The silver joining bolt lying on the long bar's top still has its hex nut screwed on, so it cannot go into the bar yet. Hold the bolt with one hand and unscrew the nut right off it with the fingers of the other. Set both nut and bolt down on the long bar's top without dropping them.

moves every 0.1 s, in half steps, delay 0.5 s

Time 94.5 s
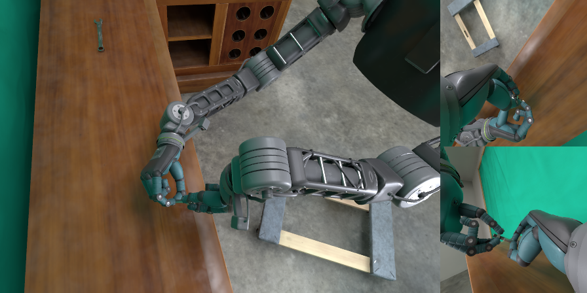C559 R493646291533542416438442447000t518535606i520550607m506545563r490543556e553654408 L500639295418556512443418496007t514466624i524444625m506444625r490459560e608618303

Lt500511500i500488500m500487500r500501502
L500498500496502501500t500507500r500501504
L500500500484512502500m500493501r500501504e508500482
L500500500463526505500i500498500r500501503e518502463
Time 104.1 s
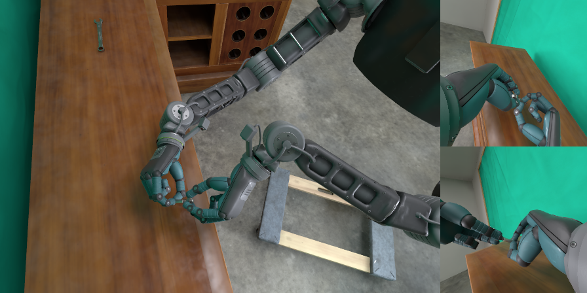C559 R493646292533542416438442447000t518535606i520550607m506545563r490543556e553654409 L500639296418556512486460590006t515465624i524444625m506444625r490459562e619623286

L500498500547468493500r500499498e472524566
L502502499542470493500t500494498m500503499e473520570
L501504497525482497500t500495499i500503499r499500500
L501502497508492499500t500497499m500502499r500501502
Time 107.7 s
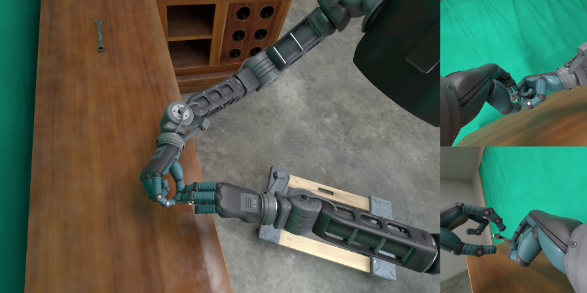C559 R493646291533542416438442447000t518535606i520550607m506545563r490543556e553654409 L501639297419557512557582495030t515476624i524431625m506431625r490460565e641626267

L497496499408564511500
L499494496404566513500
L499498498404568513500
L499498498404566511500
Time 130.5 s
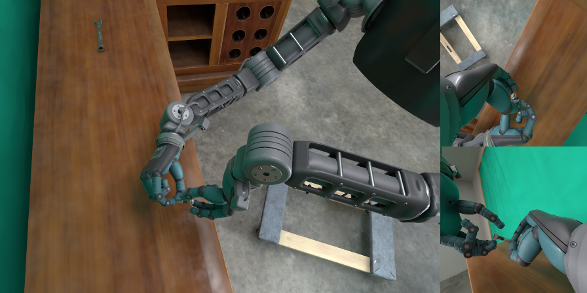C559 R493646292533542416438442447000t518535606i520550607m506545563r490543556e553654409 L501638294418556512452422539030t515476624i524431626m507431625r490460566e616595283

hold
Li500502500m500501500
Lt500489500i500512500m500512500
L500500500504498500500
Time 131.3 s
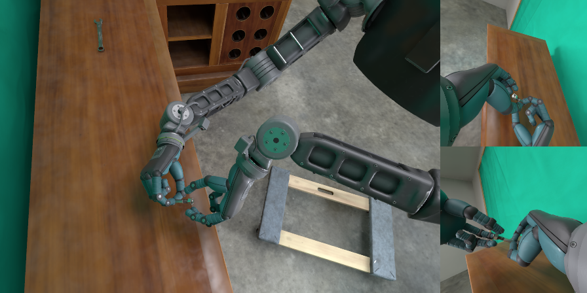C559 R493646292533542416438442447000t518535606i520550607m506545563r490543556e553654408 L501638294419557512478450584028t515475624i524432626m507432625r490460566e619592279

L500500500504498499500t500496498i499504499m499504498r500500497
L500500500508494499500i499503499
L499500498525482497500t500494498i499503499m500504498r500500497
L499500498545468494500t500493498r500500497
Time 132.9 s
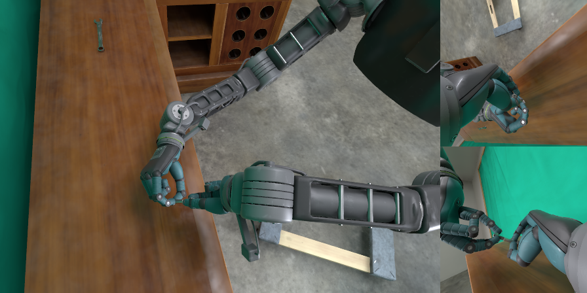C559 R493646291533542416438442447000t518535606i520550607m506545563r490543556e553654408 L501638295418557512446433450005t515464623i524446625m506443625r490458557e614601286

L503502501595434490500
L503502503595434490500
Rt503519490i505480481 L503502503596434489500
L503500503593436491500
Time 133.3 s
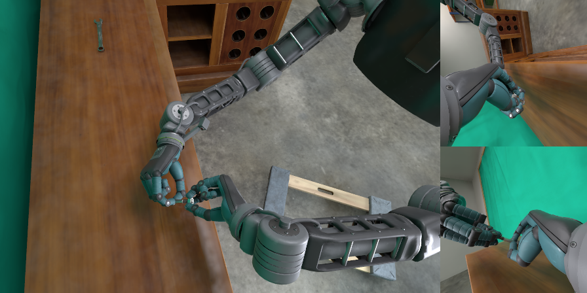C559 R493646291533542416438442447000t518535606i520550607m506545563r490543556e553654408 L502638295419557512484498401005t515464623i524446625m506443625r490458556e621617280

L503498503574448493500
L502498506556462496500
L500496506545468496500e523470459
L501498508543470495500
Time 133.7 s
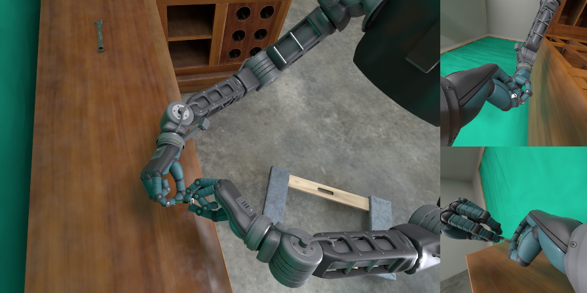C559 R493646291533542416438442447000t518535606i520550607m506545563r490543556e553654408 L502639295419557512525553419005t515464623i524446625m506443625r490458556e631631278

L502496506544470496500e502398437
L504498499549466494500
L503504501553462493500t501489497r500499500
L503504501557460491500
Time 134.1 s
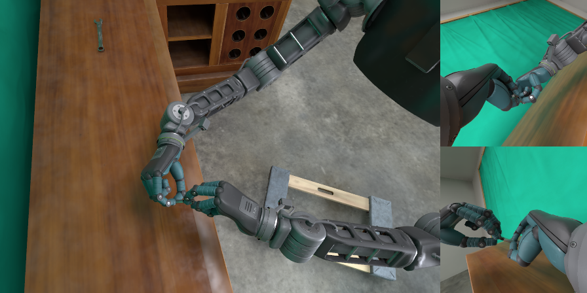C559 R493646292533542416438442447000t518535606i520550607m506545563r490543556e553654408 L502639296419557513552581471005t515464623i524446625m506443625r490458556e642638274

L501502504570450488500
L501500504585440487500t501490497m500505498
L500500504592436484500t501491497i499505498e460518536
L501502504595434486500t501492498i499504499m500504499
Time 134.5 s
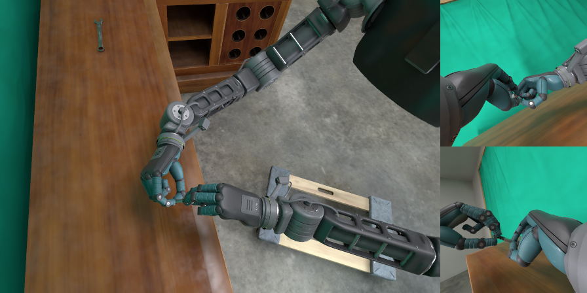C559 R493645292533542416438442447000t518535606i520550607m506545563r490543556e553654409 L502638295418556512557581513005t515464624i524446625m506443625r490457556e641622265

L501498502595434486500t501493498e446510550
L501500502595434486500t501494498e442504556
L498496501595434486500t501496498i499504498m499503498
L500500500595434486500t500497499i499502499r500501501e443498564
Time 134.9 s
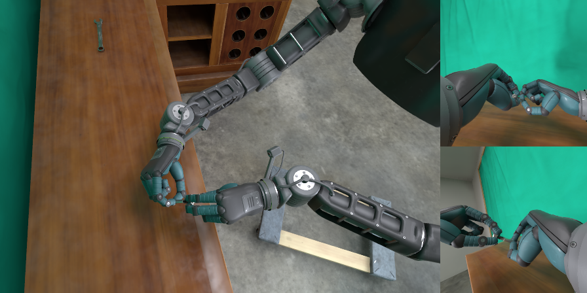C559 R493646291533542416438442447000t518535606i520550607m506545563r490543556e553654409 L501638295418556512549558566005t515464624i524446625m507443625r490457556e638623268

L500500500595434486500t500497499m500502499r500501502
L500500500593434486500t501493499i499503499m500503499e450470549
L500500500595436486500t501489497i499506498m500505498e462444523
L501496497589438486500t501488497r500500499e472428504
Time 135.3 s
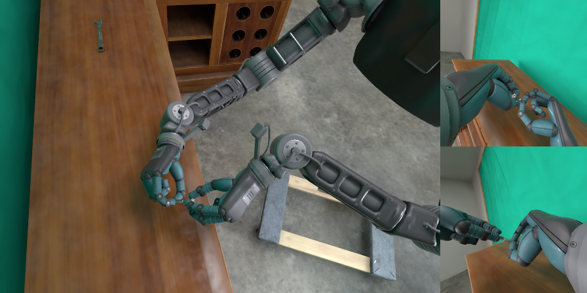C559 R493646291533542416438442447000t518535606i520550607m506545563r490543556e553654409 L501638295418556513506486599006t515465624i524446625m506443626r490457556e625626281

L500494496573448490500t501490497m500506498
L499496498557460491500t501492497m500505498r500499498e481500539
L500498500549468494500t501494498i499505498m500504498e473528566
L502502499545470494500t500497499i499503499m500503499r500500501e474526572
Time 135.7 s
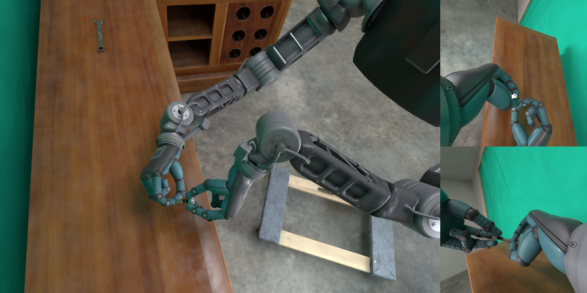C559 R493646292533542416438442447000t517535606i520550607m506545563r490543556e553654409 L501638295418556512467436569006t515465624i523446625m506443625r490458558e617624290

L501504497528480496500m500502499r500501502
Lr500501503e493504520
Lt501497499r500501502
Lt501496499r500501502
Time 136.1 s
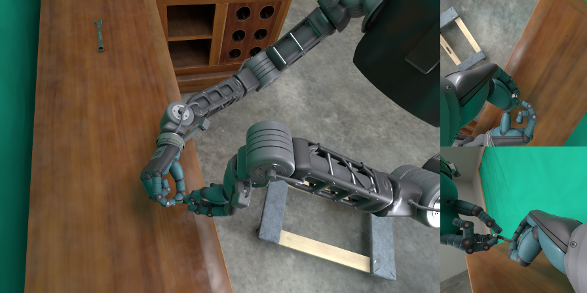C559 R493645291533542415438442447000t518535606i520550607m506545563r490543556e553654408 L501637295418556512446418516005t515464624i524446625m506443626r490457556e612616293

Lt501497499i499502499
L502498499498500501500t500499500i500501500m500501500r500499500
L502500499496502500500t500501500i500499500m500499500r500499499
L500500500496504500500t500503500i500497500m500496500e504498494
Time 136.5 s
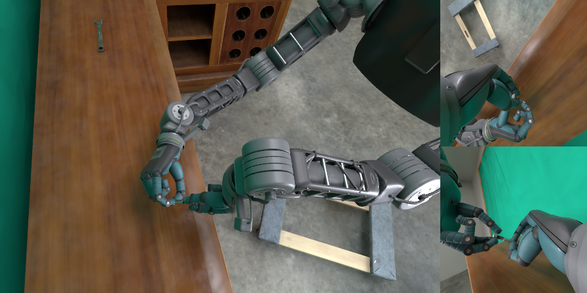C559 R493646291533542416438442447000t518535606i520550607m506545563r490543556e553654409 L501638295418556512443418496006t515465624i524446625m506443626r490458559e609619303

L500500500496504500500t500505500i500495500m500494500e503496490
L499498498496502501500t500511500i501484500m500487500r500501503e505498490
L500500500493504503500t500507500i500487500m500491500r500501505e504502488
L499498503475516503500i500492500r500501505e512500476
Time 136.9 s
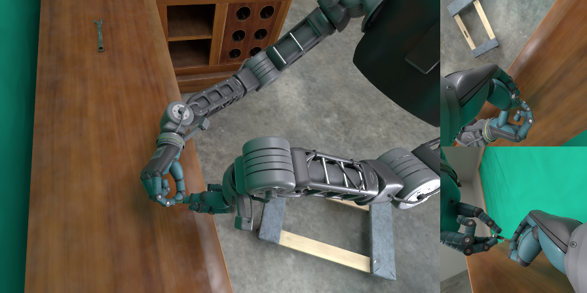C559 R493646291533542416438442447000t518535606i520550607m506545563r490543556e553654409 L501638295418556512443418496007t515466624i524445625m506443626r490458559e609619303

L499500503455532506500r500501504e517500459
L500500500433548508500
L500504500418558509500
L501502504408564511500r500500501
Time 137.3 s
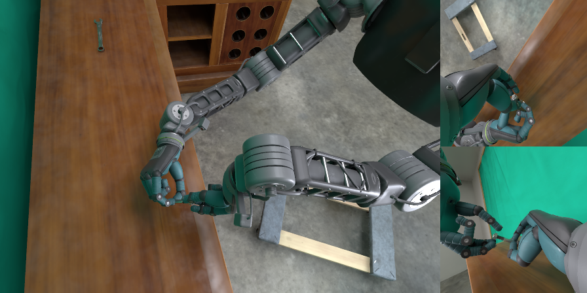C559 R493646292533542416438442447000t518535606i520550607m506545563r490543556e553654409 L501638295418556512444417501029t515475624i524432625m506431626r490459562e610619301

L501500504407566514500e543522445
L501500502405566514500
L501502502404566513500
L501502504404566513500e551496438
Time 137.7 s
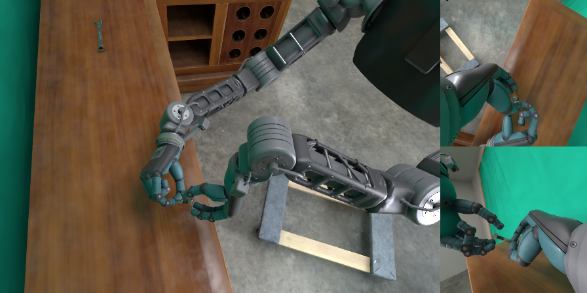C559 R493646291533542416438442447000t518535606i520550607m506545563r490543556e553654409 L501638295418556512453423543030t515476624i524431625m506430626r490460565e612620295

L501500504407566514500
L502500499407566514500e552480440
L500500500405566514500
L500498500405566514500e544472453
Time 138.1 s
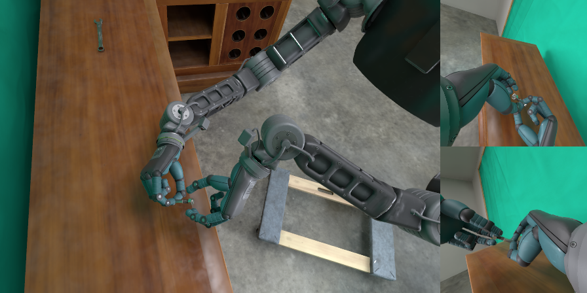C559 R493646291533542416438442447000t518535606i520550607m506545563r490543556e553654409 L501638295418556512492469595030t515476624i524431625m506430626r490460566e621624285

L500498500405566514500
L499496498407566514500
L500498500411564512500e533528490
L500496500423554512500e528572513
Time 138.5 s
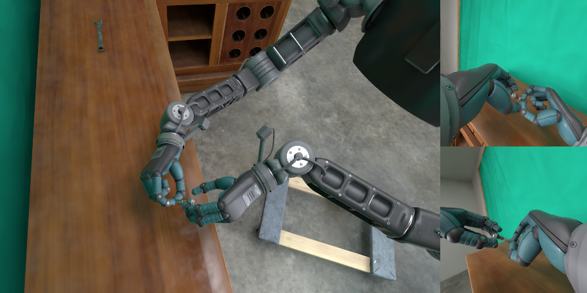C559 R493646292533542416438442447000t518535606i520550607m506545563r490543556e553654409 L502639296419557512537535586030t515476624i524431625m506430626r490460566e631622273

L500500496439542508500
L499500492449534506500e505598552
L498500490449534506500e491578555
L500502494435544509500e472538545
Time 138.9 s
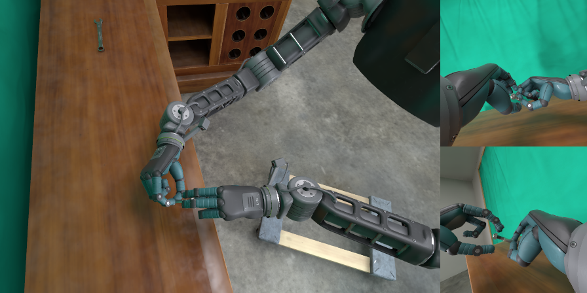C559 R493646291533542416438442447000t518535606i520550607m506545563r490543556e553654409 L502639296418557511558578522030t515476624i524431625m506430626r490460566e639618265

L499498498419558511500
L499496496407566514500
L497496497404568513500
L499498498404566511500
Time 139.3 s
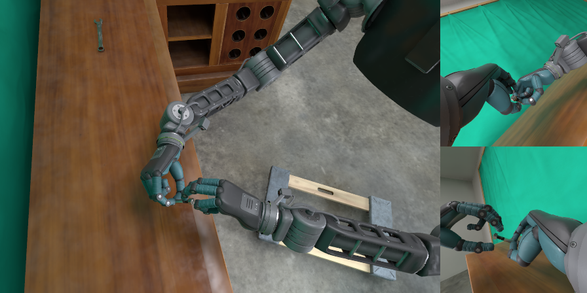C559 R493646292533542416438442447000t518535606i520550607m506545563r490543556e553654409 L502639296419557511552580470030t515476624i524431625m506430626r490460566e643633270

L500498500404566511500
L499498498402566511500
L497498499402566511500
L497498499404566511500
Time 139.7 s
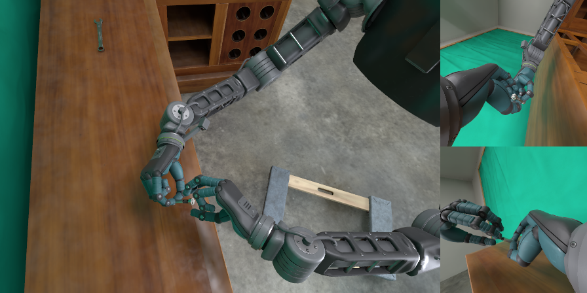C559 R493646291533542416438442447000t518535606i520550607m506545563r490543556e553654408 L502639295418556512516542411030t515476624i524431625m506430626r490460566e631629276

L499498498404566511500
L500498500404564513500
L498498501402564513500
L499500503404566513500
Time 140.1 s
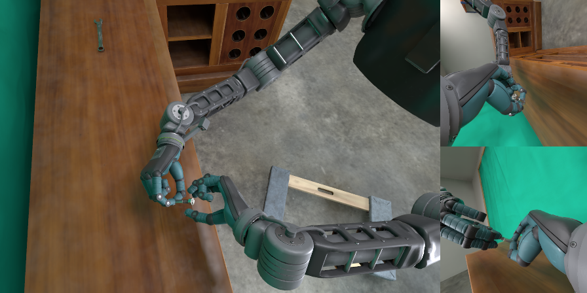C559 R493646291533542415438442447000t518535606i520550607m506545563r490543556e553654408 L502638295418556512470476408030t515476624i524431625m506430626r490460566e619611281

L499498503404566513500
L501500502404564513500
L501500502404564513500e516482479
L501502502404564513500
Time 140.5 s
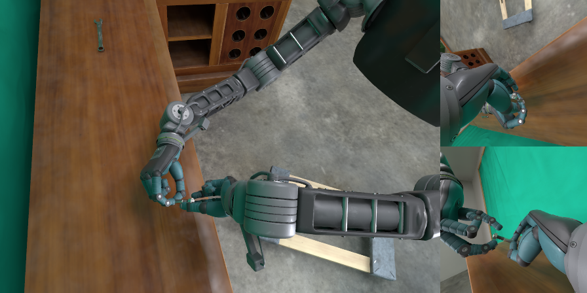C559 R493646291533542416438442447000t518535606i520550607m506545563r490543556e553654408 L502638294418556512444425464030t515476624i524431625m506430626r490460566e615600285

L501502502409562513500
L501500504439542508500
L501500502474518504500
hold
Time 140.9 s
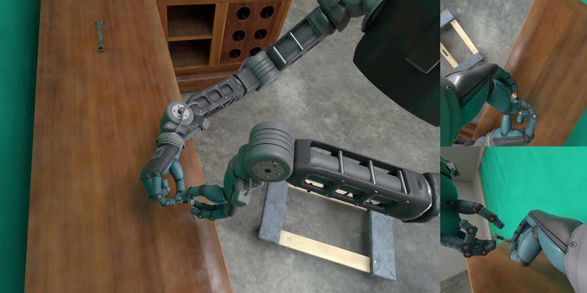C559 R493646292533542416438442447000t518535606i520550607m506545563r490543556e553654409 L502638294418556512451420535030t515476624i524431625m506430626r490460566e616595283

hold
L500500500503498501500t500496500i500505500m500506500
L500500500504498500500t500488500i500512500m500513500
L499500498506496498500
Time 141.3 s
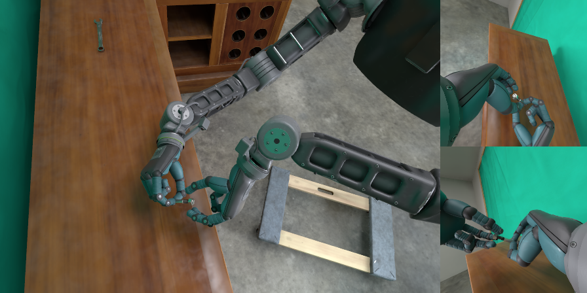C559 R493646291533542416438442447000t518535606i520550607m506545563r490543556e553654408 L502638295419557512478451584030t515476624i524431625m506430626r490460566e619592279

Lt500496500i499506500m500506499
L500500500504498499500t500496500i499503500m500502499
L500500500504498500500t500497499i499502499m500503499
L500500500504496500500t501494498i500503498m500504498r500500497
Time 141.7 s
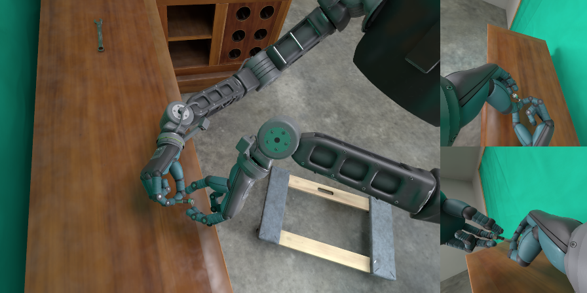C559 R493646292533542416438442447000t518535606i520550607m506545563r490543556e553654408 L502638295418556512478450583021t515472624i524436626m506436626r490460566e619592279

L500500500508494499500
L500498500525484497500t501494498i500503499m500504498r500500497
L499498498545468494500t500492497i499504499m500504498r500500497
L499498498569452489500
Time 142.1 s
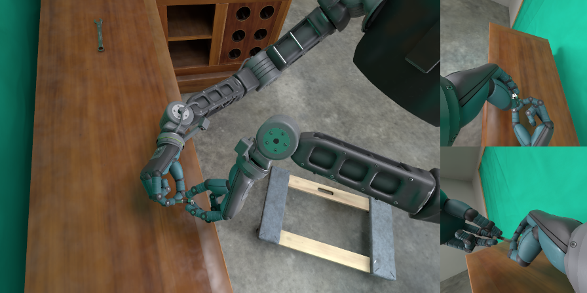C559 R493646292533542416438442447000t518535606i520550607m506545563r490543556e553654408 L502638294419557512476448582009t515466625i524442626m506442625r490460566e619592279

L499500498585442487500t500491497m499505498r500500497
L501500497594436488500t501490497i499505499m499506498r500499497
L501500497596434487500t501489496i499505498m499507497
L501500497598434487500r500499497
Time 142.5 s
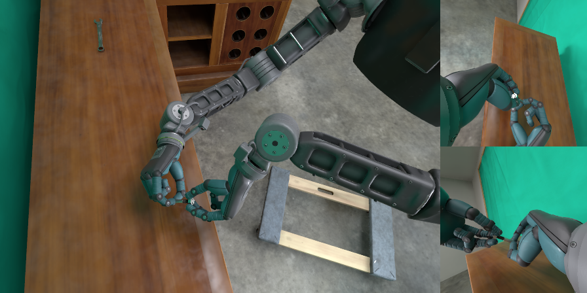C559 R493646291533542416438442447000t518535606i520550607m506545563r490543556e553654408 L502638294418556512466435568006t515465624i524444625m507443625r490460562e618593280

L501500497596434487500i499505498
L502500499596434487500t501489497r500499498
L502500499596436487500
L502502499596436487500
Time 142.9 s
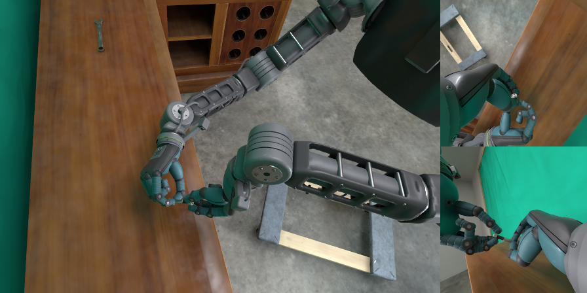C559 R493646291533542416438442447000t518535606i520550607m506545563r490543556e553654409 L502638294418556512444417509005t515464623i524444625m506444625r490459559e615597284

L502502499596434487500
L504502500596434489500
L504500500595434490500
L504502500595434490500
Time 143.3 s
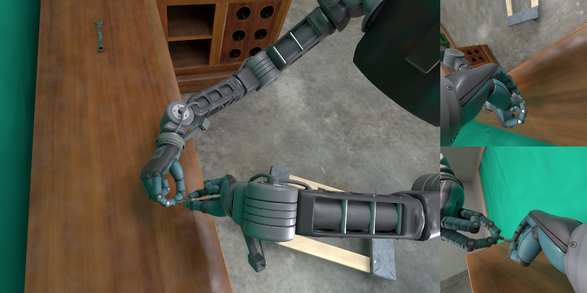C559 R493646291533542416438442447000t518535606i520550607m506545563r490543556e553654409 L502638295418557512455451426004t515463623i524444625m505444624r490458556e615605285

L503500503596434489500
L503500503596434489500t500490497m500506498r500499500
L503500503592436489500
L503498503576446493500e549546494
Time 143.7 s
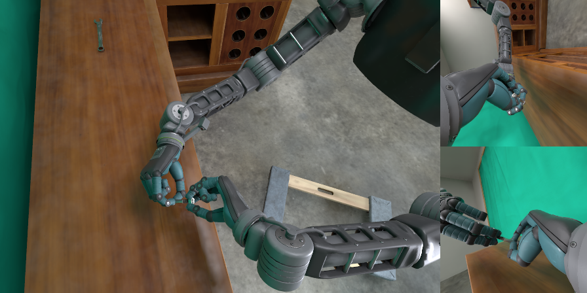C559 R493646291533542416438442447000t518535606i520550607m506545563r490543556e553654409 L502638295419557512496515401004t515463624i524444625m505444624r490457556e625621278

L502498506558460495500t499491497
L501496508546468498500t501492497i499504499m500505498e521466460
L499494509544470496500t501493497m500504498e511416438
L501496504549466494500t501493498i499503500e500404444
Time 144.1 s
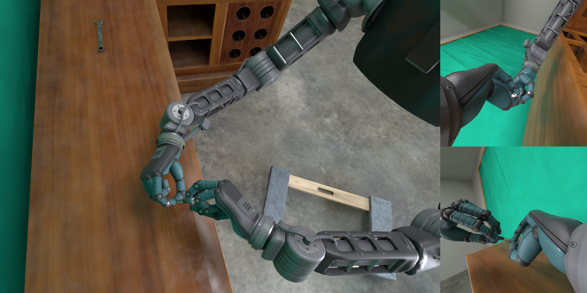C559 R493646292533542416438442447000t518535606i520550607m506545563r490543556e553654409 L502639295419557512540569439004t515464624i524444625m505445625r490457556e638637276

L503500501554464495500i499503499
L503504501555462492500t501491498e488450485
L503502503562456489500t501492498
L501498502577446488500t500494498m501503499
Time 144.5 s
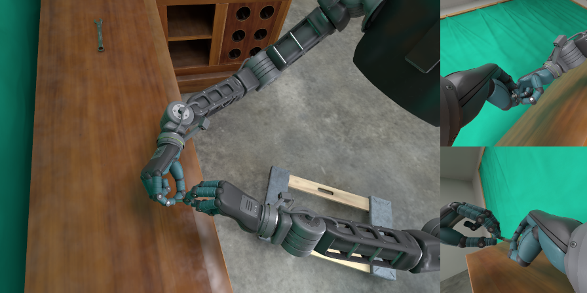C559 R493646292533542416438442447000t517535606i520550607m506545563r490543556e553654409 L502638296418557512554582481005t515464624i524445625m505445625r490457556e643632269

L501500502589438486500t500495498i499502499
L501502504593434486500m500502499r500501501e458524542
L501500504595434486500t500496499
L501500502595434486500t500494498i499503499m500504498e445510553
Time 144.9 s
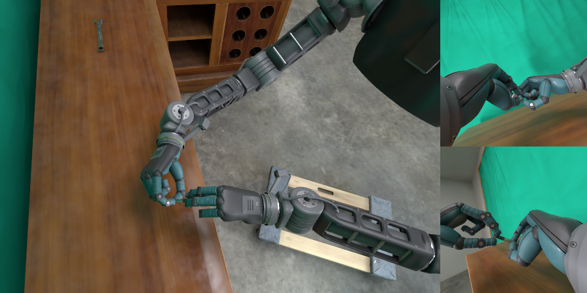C559 R493646292533542416438442447000t518535606i520550607m506545563r490543556e553654409 L502638295418556513557577529005t516464624i524444625m505445625r490457556e640621265

L500500500595434486500t500491498i499504499m500505498
L498496501595434486500t500490497i499505499r500500499e442498560
L500498500595434486500
L499498498595434486500t500492498m500505498r500499499
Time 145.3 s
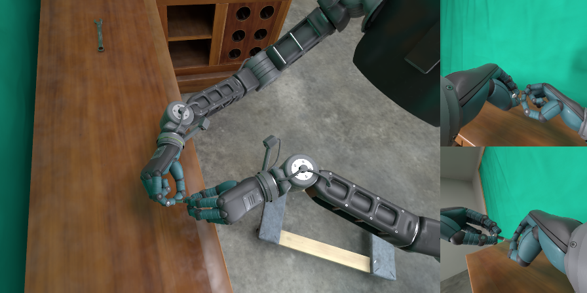C559 R493646292533542416438442447000t518535606i520550607m506545563r490543556e553654409 L502638295418556512539540583006t516465624i524444625m506444625r490457557e635625270

L499500498595434486500t500494498i499504498e453464545
L500500500595434486500t500496499i500503499m500504499r500500501e463432516
Rt504519490 L501496497585440487500t500497499i500502499m500502499r500501502e476428498
L500496496567452490500t500497499r500501503e483470517
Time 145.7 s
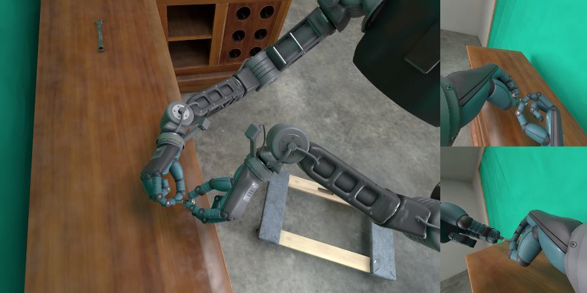C559 R493646292533542416438442447000t518535606i520550607m506545563r490543556e553654409 L502638295418556513491465593005t515464624i524444625m506444625r490458556e622626285

L499496498553464493500t500498500i499501500r500501503e477510547
L500500500547468495500r500501503e473530570
L502502499538472494500t500497499r500501503e476522567
L503504497522484496500m500502499
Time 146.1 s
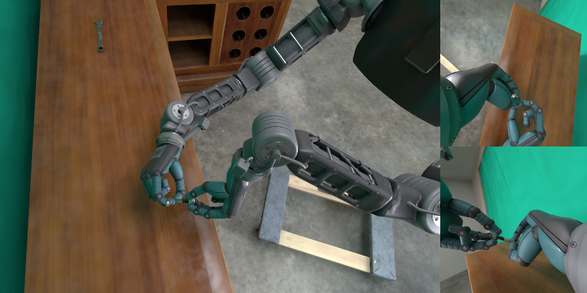C559 R493646291533542415438442447000t518535606i520550607m506545563r490543556e553654409 L502638295418556512452422541006t515465624i524444625m506444626r490457557e614616290

Lt500498499
Lr500500501
hold
Lt500498500i500501500m500501500
